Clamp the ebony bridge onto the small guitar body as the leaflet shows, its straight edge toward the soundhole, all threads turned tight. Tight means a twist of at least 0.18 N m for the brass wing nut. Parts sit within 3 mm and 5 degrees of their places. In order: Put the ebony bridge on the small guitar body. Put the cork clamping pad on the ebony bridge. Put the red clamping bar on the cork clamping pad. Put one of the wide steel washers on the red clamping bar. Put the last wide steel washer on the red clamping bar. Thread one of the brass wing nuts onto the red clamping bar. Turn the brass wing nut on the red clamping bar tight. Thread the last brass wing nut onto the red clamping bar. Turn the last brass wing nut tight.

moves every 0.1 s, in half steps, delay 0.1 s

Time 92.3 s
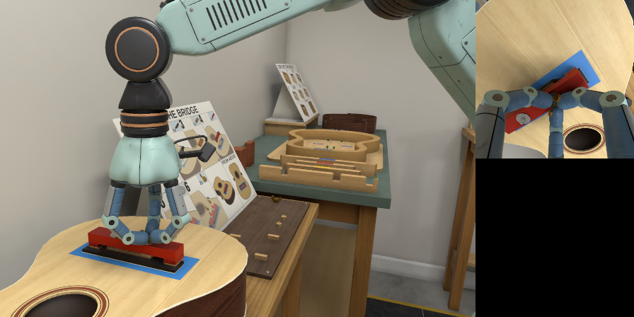C514 R470556369500600500500500400007t500488632i510506631m492508633e553469375

R501500502500566500500i491494494m510488489
R501500502500572500500
R501500502500576500500
R501500502500580500500i490496494m507486490
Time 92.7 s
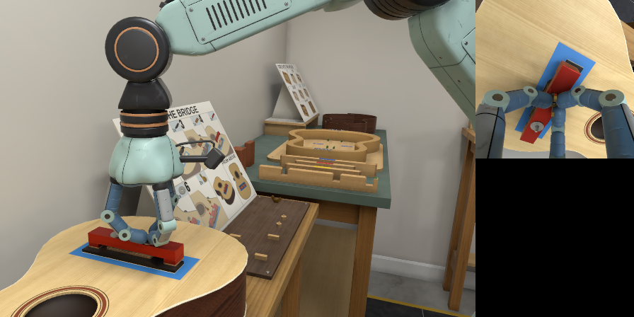C514 R470556369500600500454500411007t500488632i510505632m494509633e553469375

R501500502500584500500
R501500502500588500500
R501500502500588500500
R501500502500588500500i490497494m506484490
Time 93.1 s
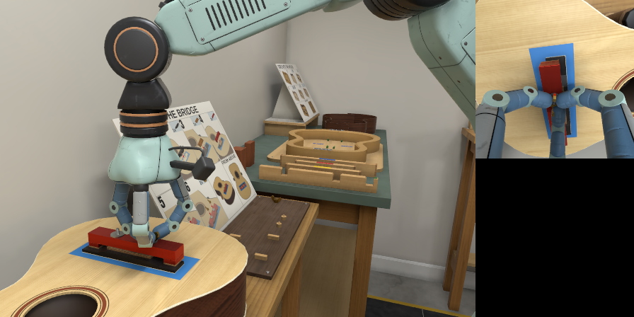C514 R470556369500600500412500453007t500488632i510505632m494509633e553469375

R501500502500588500500
R501500502500586500500
R501500502501584502500
R502500503501582502500t500509494i491499494m504482490
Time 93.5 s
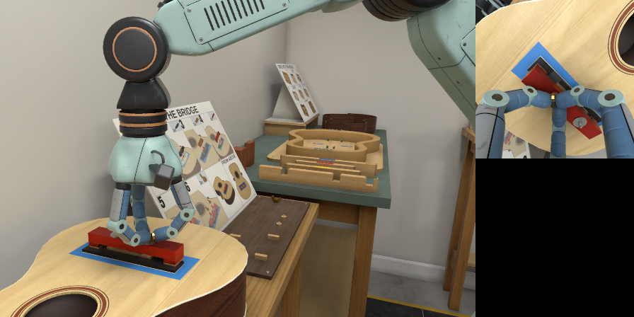C514 R470556369500600500401500514007t500487632i510504632m495510632e552470375

R501500502500576500500
R501500502500570500500
R503500500501564502500
R503500500501556502500i491500496m501482492
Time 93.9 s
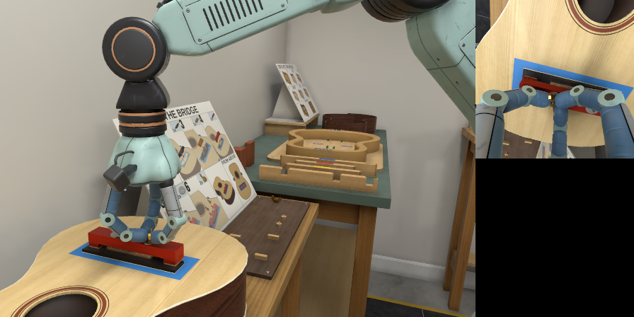C514 R470556370501600500423501564007t500486633i510503631m497510631e552470375

R503500500501550502500
R503500500501538502500
hold
Rt500511493i490501495
